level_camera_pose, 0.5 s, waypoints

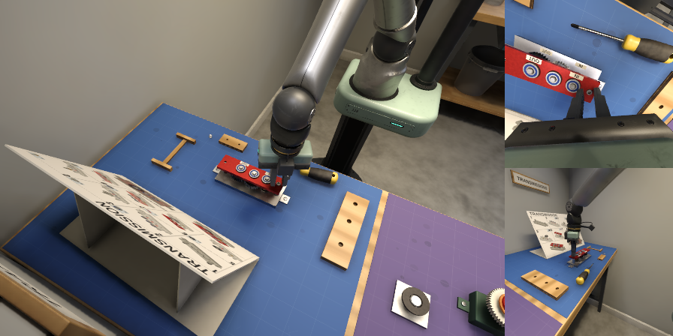R 90 565 405, 0 100 0, 100 0 1, 17. Camera 1496, 4 79 61, 100 -5 0
R523641351500600500600500501017

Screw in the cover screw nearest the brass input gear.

R523642351500600500538500593017
